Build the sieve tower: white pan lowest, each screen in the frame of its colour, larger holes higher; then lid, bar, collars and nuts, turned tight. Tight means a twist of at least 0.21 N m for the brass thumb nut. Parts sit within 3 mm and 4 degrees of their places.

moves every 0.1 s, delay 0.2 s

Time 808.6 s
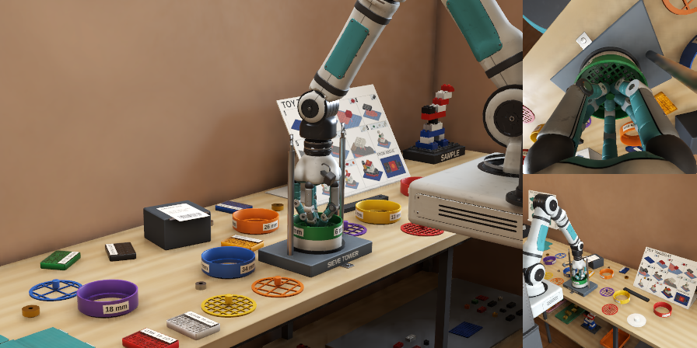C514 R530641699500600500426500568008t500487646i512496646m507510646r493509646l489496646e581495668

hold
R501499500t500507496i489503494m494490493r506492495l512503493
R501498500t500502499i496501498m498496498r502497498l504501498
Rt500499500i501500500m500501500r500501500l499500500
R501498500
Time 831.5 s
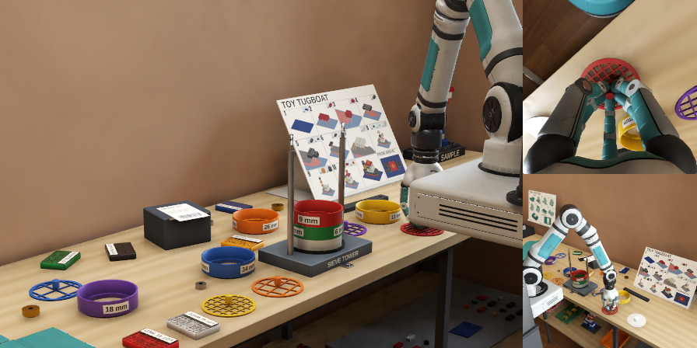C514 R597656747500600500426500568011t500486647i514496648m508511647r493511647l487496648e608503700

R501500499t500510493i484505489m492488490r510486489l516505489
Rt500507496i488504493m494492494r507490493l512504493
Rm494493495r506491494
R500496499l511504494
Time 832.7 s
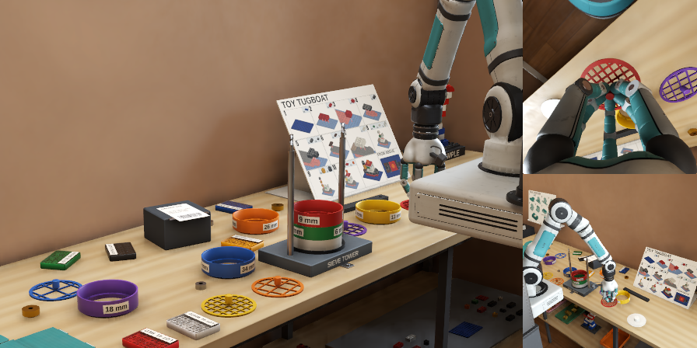C514 R595635746500600500426500568009t500486646i513496647m507510646r493509646l489496647e611491682

R475456481t500510495r509487491l516505490
R474456481
R474457480
R473457481
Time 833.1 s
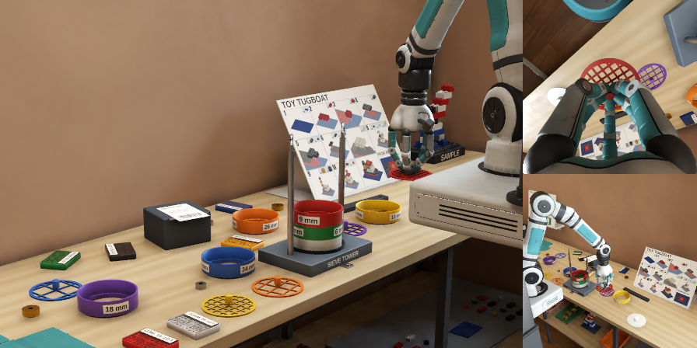C514 R584615738500600501426500568008t500487646i513496647m507510646r493509646l489496647e613485664

R473457481
R473458481
R472459480
R471460479
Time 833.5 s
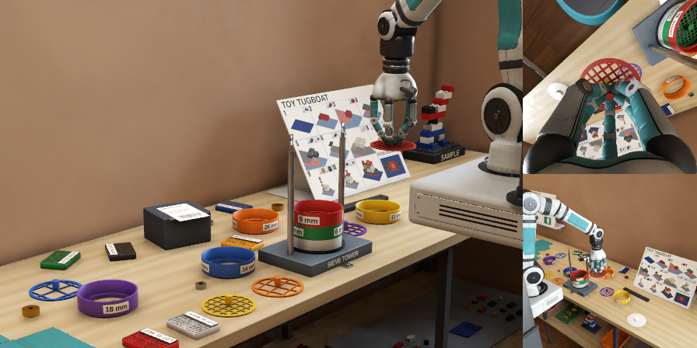C514 R572596729500600501427500568008t500487646i513496647m507510646r494509646l489496647e617483651

R469462478
R466467476
R463473474
R460480472
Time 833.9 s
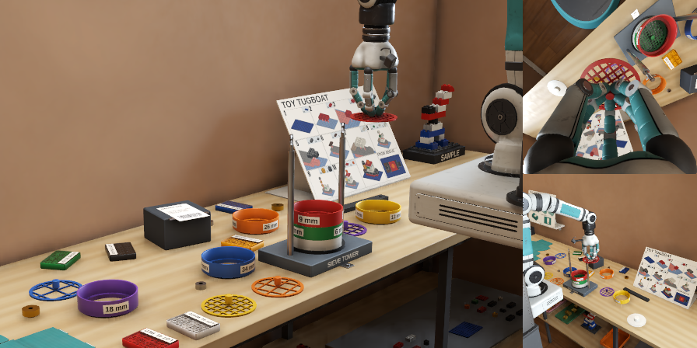C514 R558579719500600501427500568008t500487646i513496647m507510646r494509646l489496647e620482645

R458489471
R459502471
R463517473
R473532481
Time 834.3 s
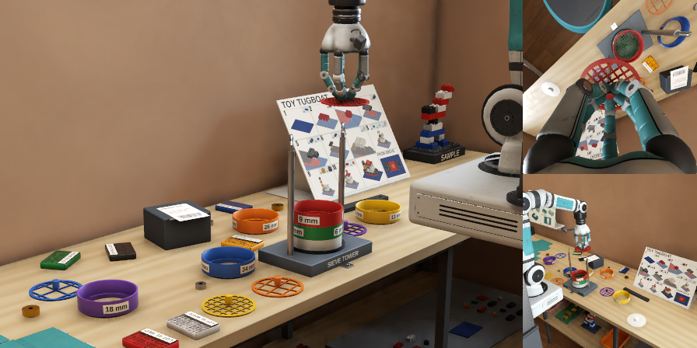C514 R540572706501600501427500568008t500487646i513496647m507510646r494509646l489496647e617482647

R487545491
R497552498
R501554501
R502553501
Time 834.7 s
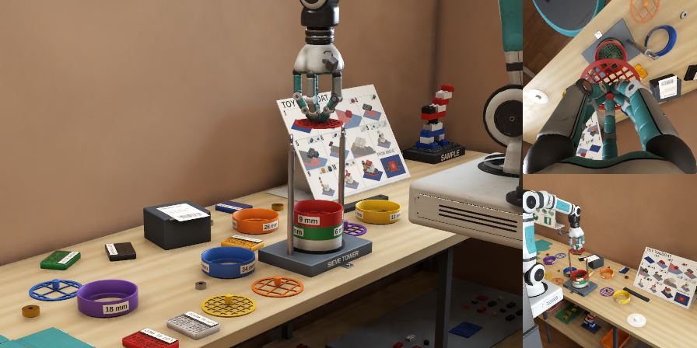C514 R530588698501600500426500568008t500487646i513496647m507510646r494509646l489496647e608483652

R502550500
R502542500
R502530500
R502517500
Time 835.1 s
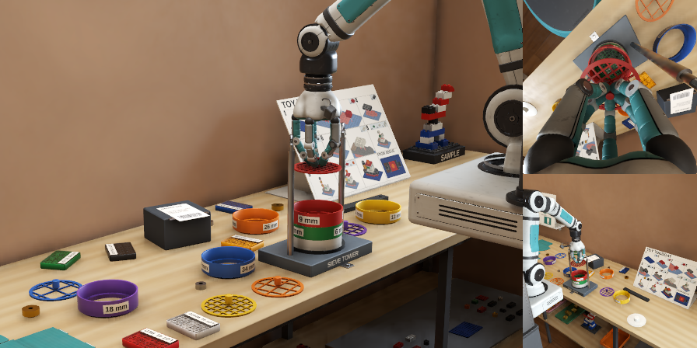C514 R530611699501600500426501568008t500487646i513496647m507510646r494509646l489496647e598486658

hold
R501500500
hold
hold
